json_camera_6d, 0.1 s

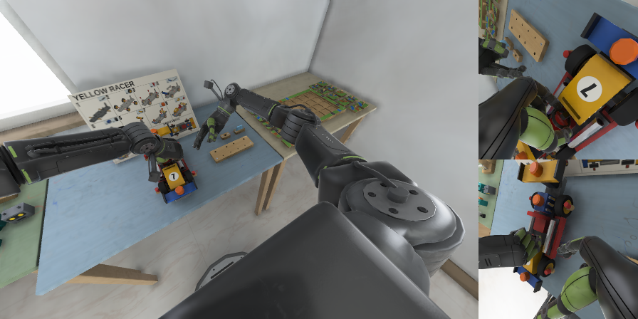R -137 -64 615, -22 90 -38, -64 16 75, 96, tips 15 -9 124, 23 103 125, 6 103 125, -10 40 66, -21 39 60. L -277 8 622, -55 33 77, -77 15 -62, 19, tips 16 -24 124, 15 -70 125, 6 -45 63, -10 -43 56, -22 -42 51. Base. Camera 588, 0 -62 -78
{"right": {"position": [-0.137, -0.064, 0.615], "rotation": [-0.735, -0.404, -0.545, -0.643, 0.159, 0.749], "gripper": 0.096, "thumb": [0.015, -0.009, 0.124], "index": [0.023, 0.103, 0.125], "middle": [0.006, 0.103, 0.125], "ring": [-0.010, 0.040, 0.066], "little": [-0.021, 0.039, 0.060]}, "left": {"position": [-0.277, 0.008, 0.622], "rotation": [0.319, 0.933, -0.168, -0.771, 0.153, -0.618], "gripper": 0.019, "thumb": [0.016, -0.024, 0.124], "index": [0.015, -0.070, 0.125], "middle": [0.006, -0.045, 0.063], "ring": [-0.010, -0.043, 0.056], "little": [-0.022, -0.042, 0.051]}, "base": [0.000, 0.000, 0.000]}

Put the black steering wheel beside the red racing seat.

{"right": {"position": [-0.124, -0.077, 0.631], "rotation": [-0.752, -0.330, -0.571, -0.626, 0.084, 0.775], "gripper": 0.091, "thumb": [0.015, -0.004, 0.125], "index": [0.023, 0.100, 0.126], "middle": [0.006, 0.102, 0.125], "ring": [-0.010, 0.041, 0.066], "little": [-0.021, 0.039, 0.060]}, "left": {"position": [-0.268, 0.002, 0.609], "rotation": [0.319, 0.933, -0.168, -0.771, 0.152, -0.618], "gripper": 0.022, "thumb": [0.015, -0.021, 0.124], "index": [0.015, -0.073, 0.125], "middle": [0.006, -0.045, 0.063], "ring": [-0.011, -0.043, 0.056], "little": [-0.022, -0.042, 0.051]}, "base": [0.000, 0.000, 0.000]}
